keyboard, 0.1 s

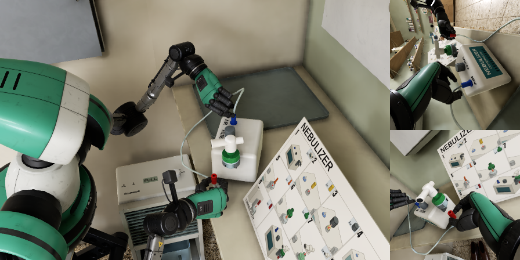R -2 762 710, 8 38 92, 100 2 -9, 2, tips 15 35 124, 16 59 125, 7 45 63, -10 43 56, -22 42 51. L 57 702 935, 76 66 -1, 4 -3 100, 14, tips 15 -26 125, 15 -68 125, 7 -43 74, -10 -40 66, -21 -39 60. Base. Camera 867, -4 64 77, 100 7 0

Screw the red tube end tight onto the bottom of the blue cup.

R> x2 L> a8 r8 s2 k1 q1 j1 z10 thumb 0 6 0 index 0 -5 0
